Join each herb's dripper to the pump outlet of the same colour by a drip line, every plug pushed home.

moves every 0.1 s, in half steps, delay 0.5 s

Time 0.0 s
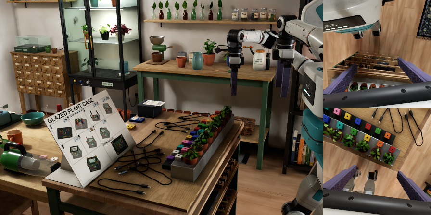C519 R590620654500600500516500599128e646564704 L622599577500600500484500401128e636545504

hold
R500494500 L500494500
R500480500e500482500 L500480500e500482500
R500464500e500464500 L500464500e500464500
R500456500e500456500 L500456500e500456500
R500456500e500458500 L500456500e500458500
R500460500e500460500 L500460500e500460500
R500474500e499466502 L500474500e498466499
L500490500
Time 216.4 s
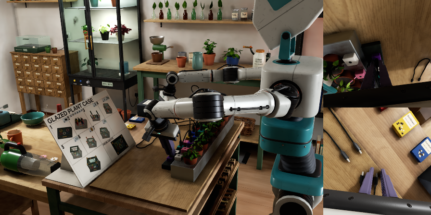C519 R500672675477597499467493594022e590603670 L510660568523588542412500548011e536578481

hold
hold
hold
hold
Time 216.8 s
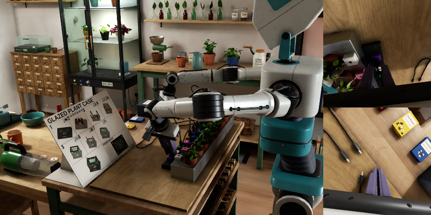C519 R499672675476597499467493594003e590603670 L511660568523588541413500549020e536578481

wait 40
R500500500 L498498499
R500498500 L497494496
R500494500 L496488495
R500484500 L494476490
R501476498500498500500 L492464485
R501468498502494501500 L488448476
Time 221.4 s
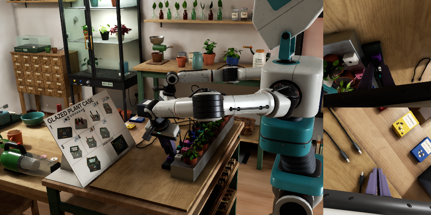C519 R499672675476597499467493594003e590603670 L511660568523588541413500549020e536578481

R501462498502490501500 L484434471
R502452496504486502500 L484424474
R503442495504480505500 L485418481500500500540
R506434497504474505500e515470524 L489412490498500499540
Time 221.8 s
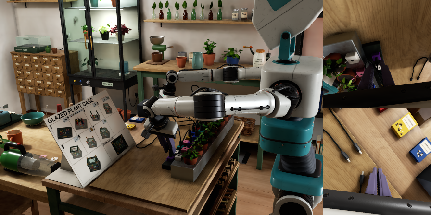C519 R500669675476597499467493594003e590602670 L509655566522588541413499549020e537577479

R506426494506468506500e511462522 L492410503498500499540
R506420492511462506500 L496410516500500500540e498462521
R507414490512456507500 L499410524500500500540
R506408489513450509500 L500412530500500500540
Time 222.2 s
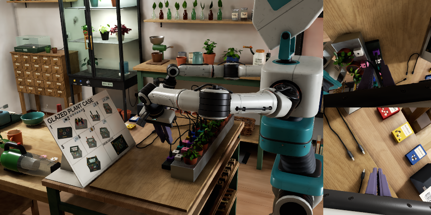C519 R500659674474597499457489590003e592598674 L506639560522588542412499548020e540573475

R506410489515446510500 L501418532500500500540
R507408488517442511500 L500430530500500500540
R508408489519440512500 L501446523501502498540
R507408488519442512500 L501464516501500498540
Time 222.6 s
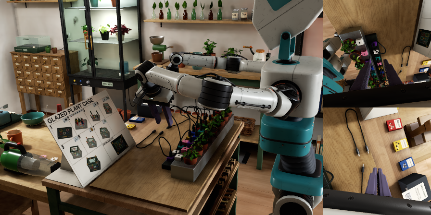C519 R501641672470595498434481572003e595590678 L504618563522588541412499548061e540565479

R507408486520442513500 L499478511500500500539
R507408486522442514500 L500490504
R507410486523442512500
R509412482525444513500e509456496
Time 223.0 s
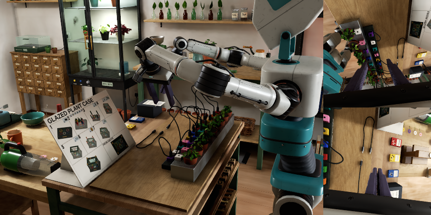C519 R503620670463593496412466534003e599582681 L505602569523588541413500549081e539559487

R512414477526444516500e512458499
R516418474526444516500e510466498
R518420471526446516500e511468497
R520422466528446515500
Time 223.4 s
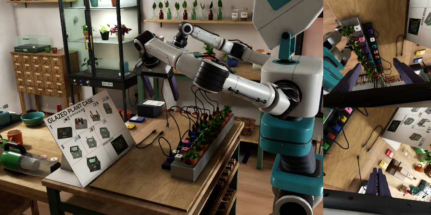C519 R505600667456590493411456487003e600574681 L505599571523588541413500549117e538558488

R523424460530446516500
R526428455530448516500
R529430454530448516500
R532434449530450516500
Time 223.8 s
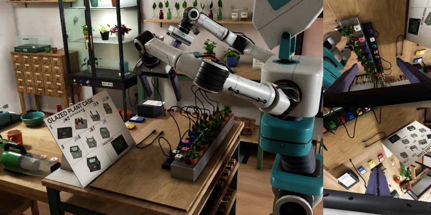C519 R508581661450586490432453444004e603565681 L505599571523588541413500549120e538558488

R534440444530452516500
R534446439528456515500
R538452436524462515500e512476495
R541460431520468513500e511476492
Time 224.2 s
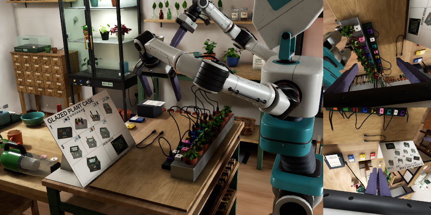C519 R514564652444582488467465412004e605559679 L505599571523588541413500549120e538558488

R545468429518472509500e507478488
R545476427516476508500e503478486
R543482428512482507500
R539488435509486505500
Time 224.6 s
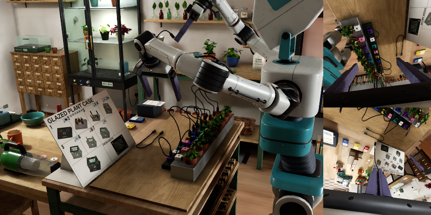C519 R522552638438577486502484401004e607553678 L505599571523588541413500549120e538558488

R536494440505490503500
R533498445
R530502452
R525504461
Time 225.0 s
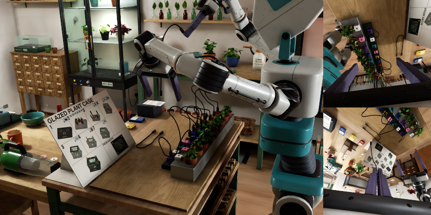C519 R532546622436575484521497402004e608549675 L505599571523588541413500549120e538558488

R519504469
R513502480
R509500487
R504500493
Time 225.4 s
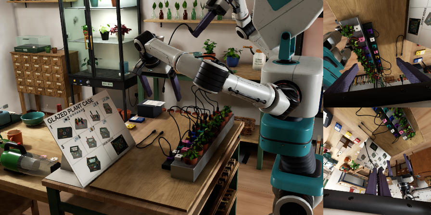C519 R539546610435574483525500403004e607546671 L505599571523588541413500549120e538558488

hold
hold
hold
hold
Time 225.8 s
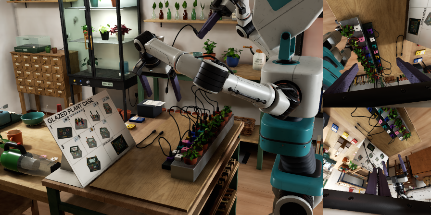C519 R542546605435574483525500403004e607544669 L505599571523588541413500549120e538558488

hold
hold
hold
hold
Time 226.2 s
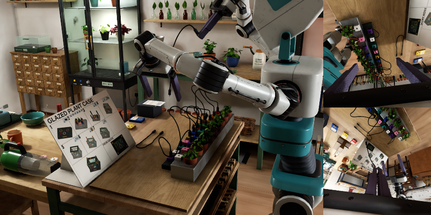C519 R542546604435575483525500403004e607544669 L505599571523588541413500549120e538558488

hold
hold
hold
hold
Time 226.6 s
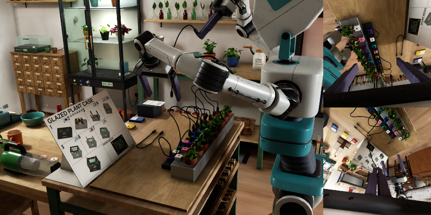C519 R542546604436575483525500403004e607544669 L505599571523588541413500549120e538558488

hold
hold
hold
hold
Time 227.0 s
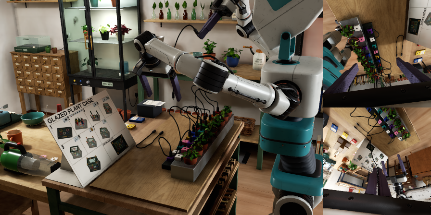C519 R542546604436575483525500403004e607544669 L505599571523588541413500549120e538558488

hold
hold
hold
hold
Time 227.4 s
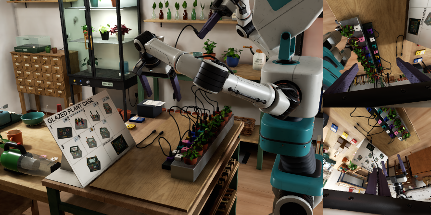C519 R542546604435575483525500403004e607544669 L505599571523588541413500549120e538558488

hold
hold
hold
hold
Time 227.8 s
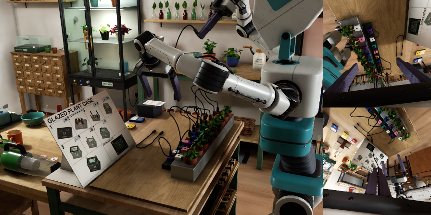C519 R542546604435575483525500403004e607544669 L505599571523588541413500549120e538558488

hold
hold
hold
hold
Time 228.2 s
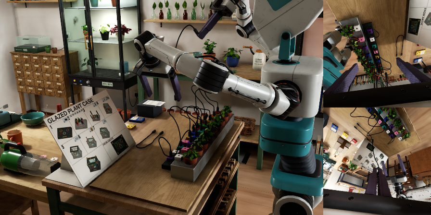C519 R542546604435575483525500403004e607544669 L505599571523588541413500549120e538558488

hold
hold
hold
hold
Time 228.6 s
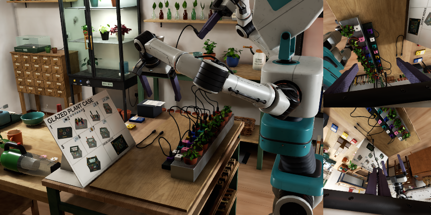C519 R542546604435575483525500403004e607544669 L505599571523588541413500549120e538558488

hold
hold
hold
hold
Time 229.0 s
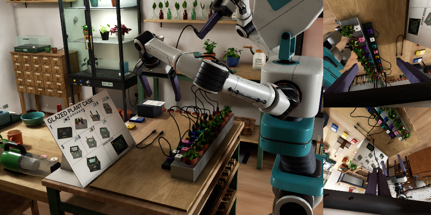C519 R542546604435575483525500403004e607544669 L505599571523588541413500549120e538558488

hold
hold
L503506508504500497500
L504512518507500495460
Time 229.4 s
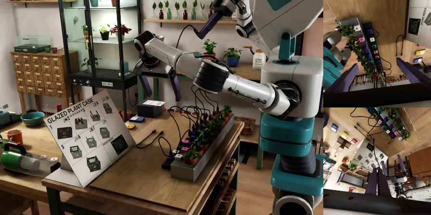C519 R542546604435575483525500403004e607544669 L505599571523588541413500549120e538558488

L509524534511500492460
L513532552517500489460
L517542566524500485500e486528504
L518546573526498484500
L521542572524498485460
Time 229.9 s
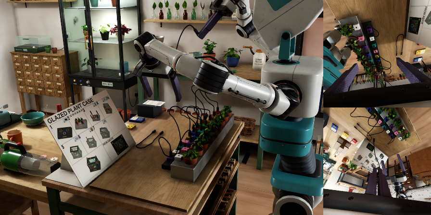C519 R542546604435574483525500403004e607544669 L505601572524587544413500549120e538559488

L521532568523500487460
L518520557516500491460
L516510542509498496460
L513502527505498498478
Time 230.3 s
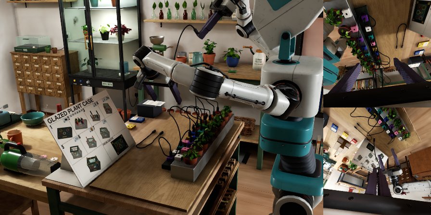C519 R542546604435575483525500403004e607544669 L509610586533576556413502548082e534565490

L508498515
L503498506500500500500
hold
hold
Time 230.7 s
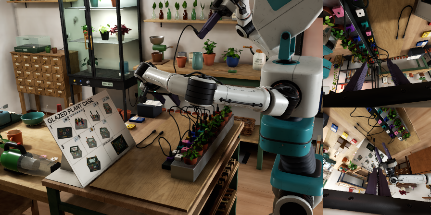C519 R542546604436575483525500403004e607544669 L513615599538566565413502548040e531571494

hold
hold
L503498504496500503500
L507496508490500506500
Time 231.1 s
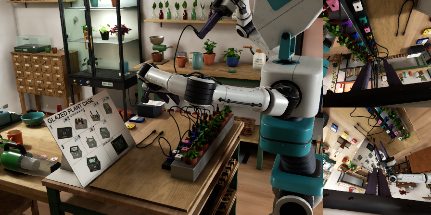C519 R542546604436575483525500403004e607544669 L514614601538565566412502548039e531571494

L514494516486500509500
L519494524486500509500
L518494525490500506500
L515496524494500503500
